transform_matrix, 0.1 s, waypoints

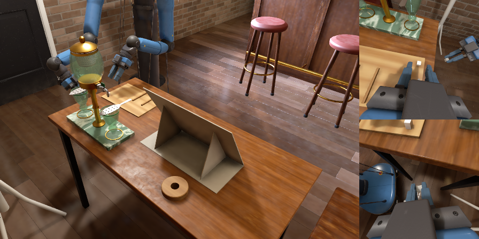R 549 -109 722, -4 63 -78, 100 6 0, 15. L 497 77 843, 70 -25 -67, -34 -94 0, 36. Base. Camera 1661 832 1551, -77 -24 -59, -31 95 2
right matrix: -0.048 0.998 -0.036 0.549 0.778 0.060 0.626 -0.109 0.627 0.002 -0.779 0.722; gripper: 0.015
left matrix: 0.630 -0.336 0.700 0.497 -0.226 -0.942 -0.248 0.077 0.743 -0.001 -0.669 0.843; gripper: 0.036
base: 0.000 0.000 0.000

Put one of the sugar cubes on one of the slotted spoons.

right matrix: -0.048 0.998 -0.035 0.549 0.778 0.060 0.625 -0.109 0.626 0.002 -0.780 0.690; gripper: 0.013
left matrix: 0.630 -0.336 0.700 0.497 -0.226 -0.942 -0.248 0.077 0.743 -0.001 -0.669 0.811
base: 0.000 -0.001 0.000
